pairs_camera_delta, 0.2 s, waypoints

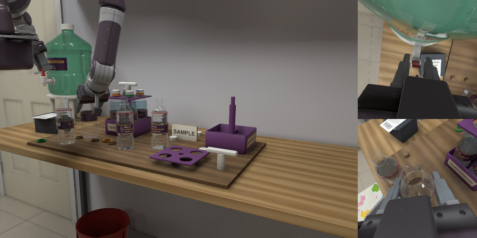R -327 -42 1026, -45 44 78, 83 -12 54, 59. L -633 -238 1339, 19 85 50, 87 9 -48, 30. Base. Camera 315, 0 -98 -20

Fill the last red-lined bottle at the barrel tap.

R: position x=+4 y=-58 z=+12 rotation rx=+0.5 ry=+2.9 rz=+1.1 grip=-3 | L: position x=+0 y=+0 z=+0 | base forward=+0 left=+0 turn_left=+0.0
